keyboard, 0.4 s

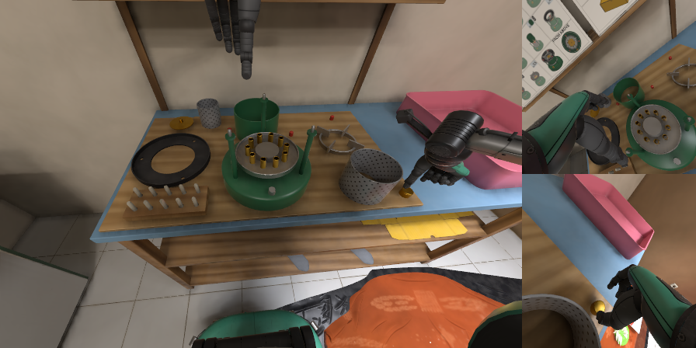R 434 387 320, 1 100 1, 93 -1 36, 31, tips 15 15 125, 15 78 125, 6 44 74, -10 40 67, -21 39 60. L -26 106 358, 0 100 0, 10 0 -100, 96, tips 15 12 123, 21 -106 124, 4 -106 125, -13 -107 122, -28 -104 102. Base. Head -6 40. Camera 447, 1 75 66, 100 -2 0

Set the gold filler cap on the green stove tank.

R> a6 f11 s3
